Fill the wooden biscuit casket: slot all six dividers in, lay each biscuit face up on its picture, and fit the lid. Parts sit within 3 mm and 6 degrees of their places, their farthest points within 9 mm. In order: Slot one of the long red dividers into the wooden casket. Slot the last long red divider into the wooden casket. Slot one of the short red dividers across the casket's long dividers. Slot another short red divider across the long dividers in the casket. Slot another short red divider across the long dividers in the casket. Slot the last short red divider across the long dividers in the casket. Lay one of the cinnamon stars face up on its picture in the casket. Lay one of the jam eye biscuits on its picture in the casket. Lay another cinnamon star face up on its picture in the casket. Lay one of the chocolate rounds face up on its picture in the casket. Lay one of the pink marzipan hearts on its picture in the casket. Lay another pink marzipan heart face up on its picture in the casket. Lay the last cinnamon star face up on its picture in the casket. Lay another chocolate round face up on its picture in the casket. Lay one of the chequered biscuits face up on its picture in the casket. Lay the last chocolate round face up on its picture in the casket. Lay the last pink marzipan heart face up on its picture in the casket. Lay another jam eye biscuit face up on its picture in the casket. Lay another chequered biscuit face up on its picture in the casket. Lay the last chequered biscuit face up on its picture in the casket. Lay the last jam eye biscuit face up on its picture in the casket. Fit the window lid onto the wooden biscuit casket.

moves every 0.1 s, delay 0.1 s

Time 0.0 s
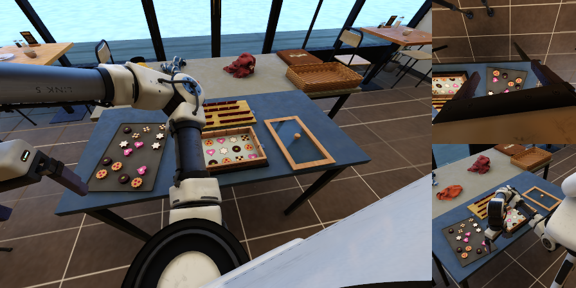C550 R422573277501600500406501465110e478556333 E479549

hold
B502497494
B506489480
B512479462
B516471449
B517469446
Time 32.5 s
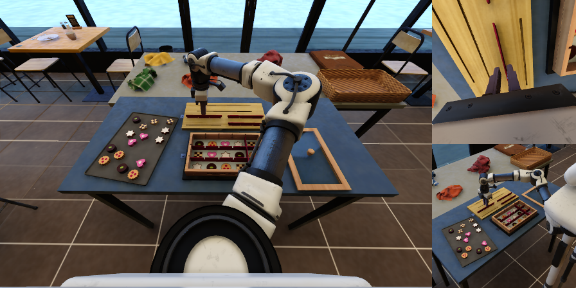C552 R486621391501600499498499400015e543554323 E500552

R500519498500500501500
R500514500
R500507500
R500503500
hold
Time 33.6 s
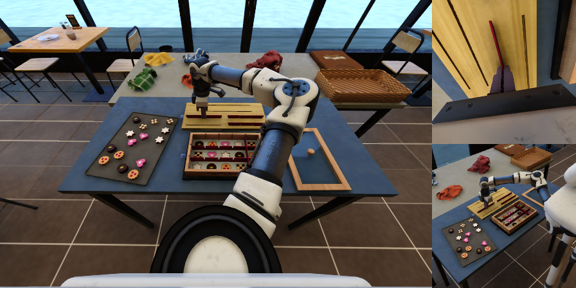C552 R486628391499600499498499400002e544558323 E500552

hold
hold
R500486500
R501472498500498500500
R506464490500491500500
R513467479500483500500
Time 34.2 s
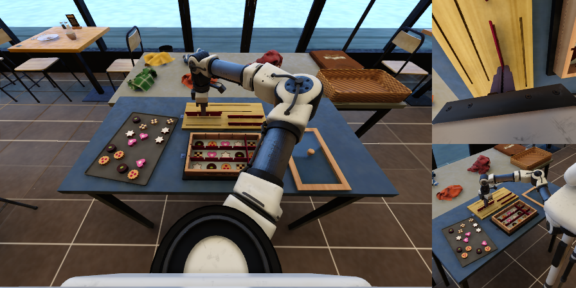C552 R486621390499600499500499400002e544555322 E500552

R521478466500472500500
R526488455500463500500
R529496450499458500500
R530498449499457500500e540505462
R529500449499457500500e539509460
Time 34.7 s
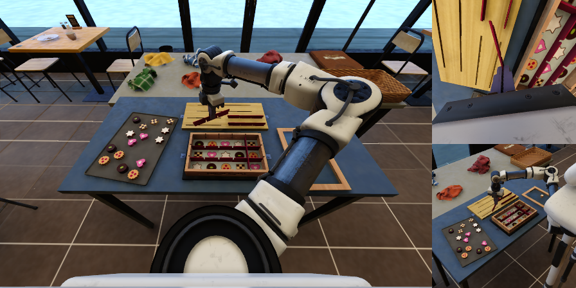C552 R499612368500600500560500420002e563550305 E500552

R529500449500457500500e536509457
R530500449500458500500e533511455
R529501450499459500500e531513453
R526504455499463500500e526516457
R522507463499468500500
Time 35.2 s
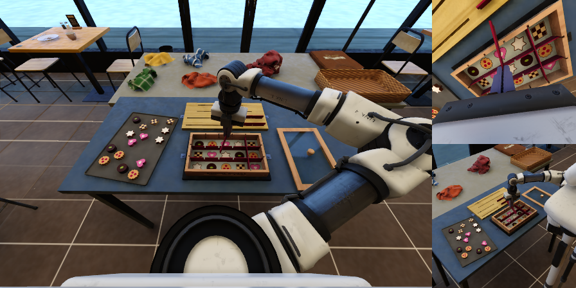C552 R513613343500600500598500478002e579556282 E500552

R514510476499479500500
R506512488499490500500
hold
R500504500
hold
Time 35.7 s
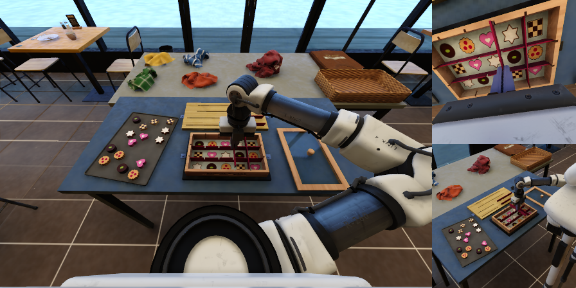C552 R516617336500600498600500498002e582560275 E500552

hold
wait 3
R501507500
R501513500
R501515500
R500512500
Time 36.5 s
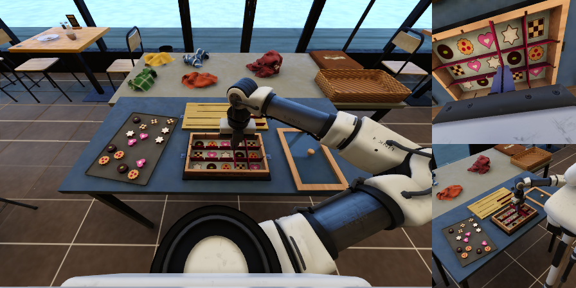C552 R516620336500600498600500497002e582561276 E500552

R500508500501498500500
hold
R500501500500501500500
R500501500500504500500
R500503500500502499500
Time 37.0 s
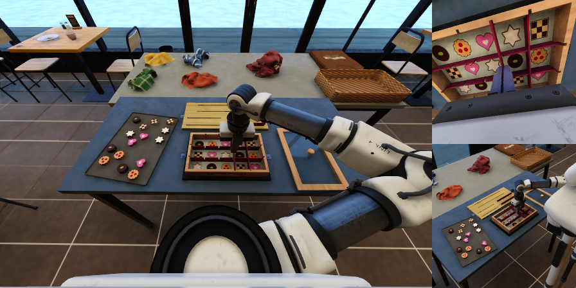C552 R516623336500600499600500498002e583563276 E500552

R500504500500499500500
hold
hold
hold
R500507500
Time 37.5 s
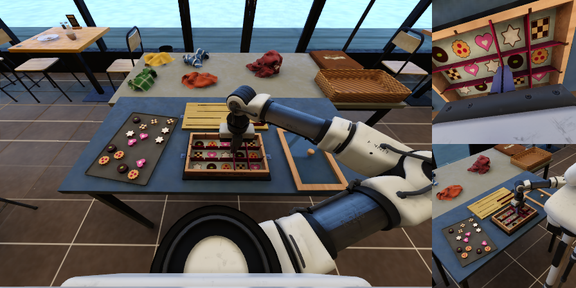C552 R516624336500600499600500497002e583563276 E500552

R500512500
R500514500
R500511500
R500508499
R500505499
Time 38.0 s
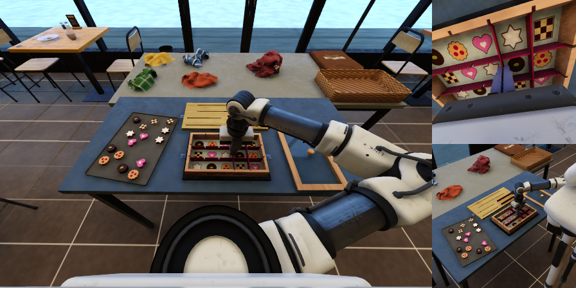C552 R516628337500600500600500497002e583565276 E500552

hold
hold
R500505499499500500513
hold
hold
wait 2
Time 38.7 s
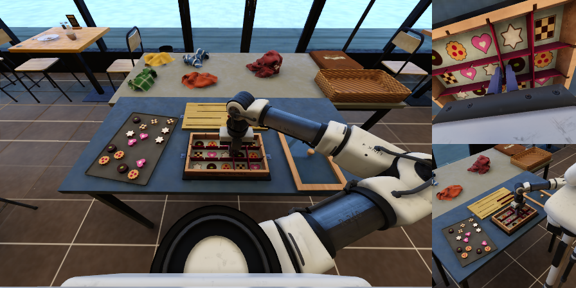C552 R516629336499600499600501497015e583565276 E500552

hold
hold
hold
R500486500
R501473502500502499500
R505465514501512499500
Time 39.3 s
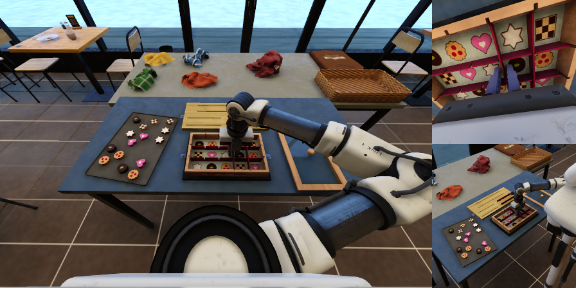C552 R516628336499600498600501497015e583565276 E500552

R510469528500523500500
R514479541500533500500
R515491546500538500500
R516499548500541500500
R517502549500541500500
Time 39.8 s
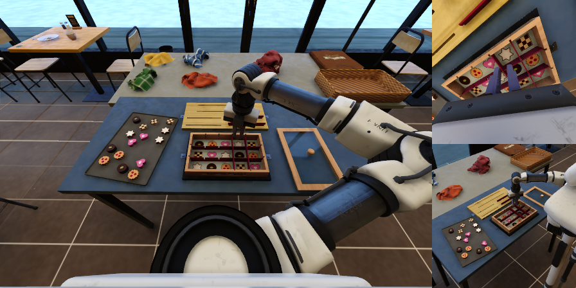C552 R522615353500600499587500451015e578556284 E500552

R517502549500541499500
R517502549500541499500e484501528
R517503549501541499500
R517504547501540499500
R515506542500536499500
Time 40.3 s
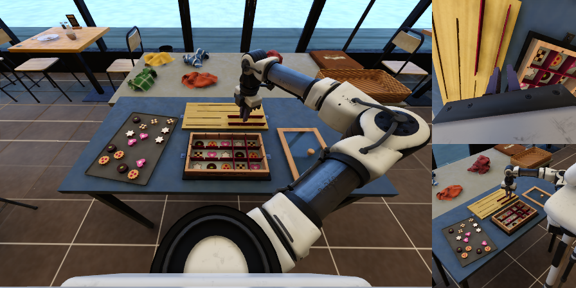C552 R530615375499600498540499408015e571555296 E500552

R512508535500529499500
R507511522501518500500
R503512510501509500500
R502509503
R500504501
